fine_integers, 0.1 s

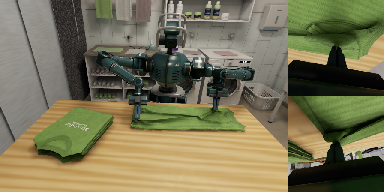R 505 -118 60, 67 14 -73, -21 98 0, 4. L 330 333 89, 26 6 -96, -21 98 0, 4. Base. Camera 1283 101 621, -86 -20 -46, -23 97 2
50508,-11757,6023,-2492,23790,965,403,32960,33343,8918,-2970,28566,436,388,0,0,0

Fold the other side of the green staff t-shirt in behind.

50365,-11809,5512,-2471,23670,998,0,32737,33337,7818,-2962,28576,431,593,-6,-2,0
